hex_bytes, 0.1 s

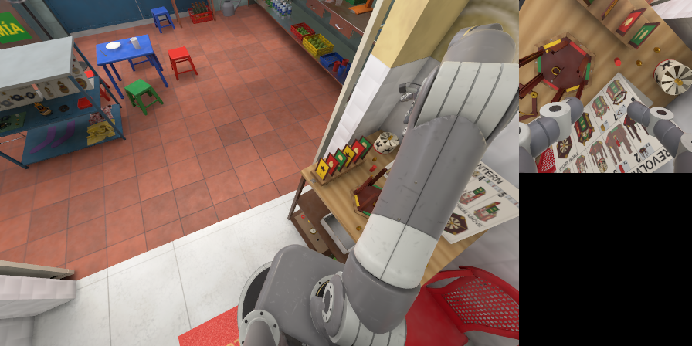R 543 552 535, 4 100 1, 39 -2 92, 46, tips 0 -36 176, 30 125 157, 0 33 178, -30 124 157. Base. Camera 925, 0 86 51, 100 1 0

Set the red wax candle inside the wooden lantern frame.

7E48328898208048C0B2E800800800800800800800800800800800800800800800
